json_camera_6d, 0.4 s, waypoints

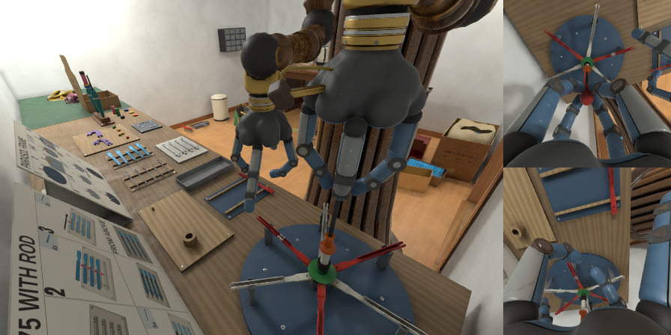R 33 21 592, 5 85 52, 97 9 -24, 28, tips 0 -24 163, 144 0 160, 0 24 162, -146 0 157. L 136 21 340, 4 85 53, -92 -17 35, 19, tips 0 18 178, 19 0 178, 0 -20 179, -19 0 179. Base. Camera 484, -5 -85 -53
{"right": {"position": [0.033, 0.021, 0.592], "rotation": [0.255, -0.518, 0.817, 0.966, 0.093, -0.242], "gripper": 0.028, "thumb": [0.000, -0.024, 0.163], "index": [0.144, 0.000, 0.160], "middle": [0.000, 0.024, 0.162], "ring": [-0.146, 0.000, 0.157]}, "left": {"position": [0.136, 0.021, 0.340], "rotation": [-0.383, 0.506, -0.773, -0.923, -0.171, 0.345], "gripper": 0.019, "thumb": [0.000, 0.018, 0.178], "index": [0.019, 0.000, 0.178], "middle": [0.000, -0.020, 0.179], "ring": [-0.019, 0.000, 0.179]}, "base": [0.000, 0.000, 0.000]}

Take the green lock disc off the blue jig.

{"right": {"position": [0.033, 0.021, 0.592], "rotation": [0.255, -0.517, 0.817, 0.966, 0.094, -0.242], "gripper": 0.028, "thumb": [0.000, -0.024, 0.162], "index": [0.147, 0.000, 0.157], "middle": [0.000, 0.024, 0.162], "ring": [-0.146, 0.000, 0.157]}, "left": {"position": [0.136, 0.015, 0.337], "rotation": [0.356, 0.478, -0.803, -0.933, 0.225, -0.280], "gripper": 0.004, "thumb": [0.000, 0.003, 0.170], "index": [-0.003, 0.000, 0.165], "middle": [0.000, 0.003, 0.166], "ring": [0.003, -0.001, 0.165]}, "base": [0.000, 0.000, 0.000]}
